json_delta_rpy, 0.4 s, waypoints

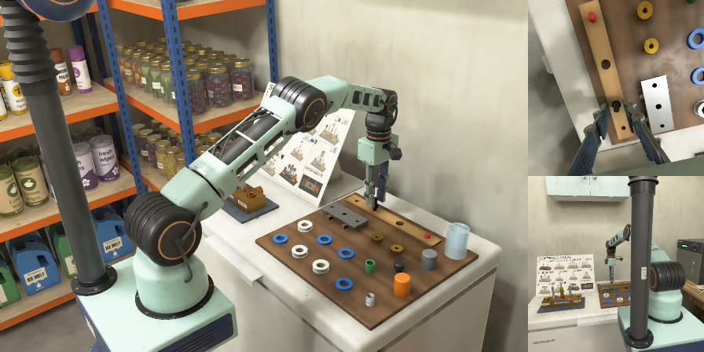R 692 98 64, 0 0 -100, -100 0 0, 31. Base. Camera -235 -722 784, 50 73 -46, 81 -59 -7

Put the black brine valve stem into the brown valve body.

{"arm": {"position": {"x": -0.2, "y": 0.0, "z": -3.0}, "rotation": {"roll": 0.0, "pitch": -0.1, "yaw": 0.0}, "grip": 0.00}, "base": {"forward": -0.1, "left": 0.2, "turn_left": 0.0}}
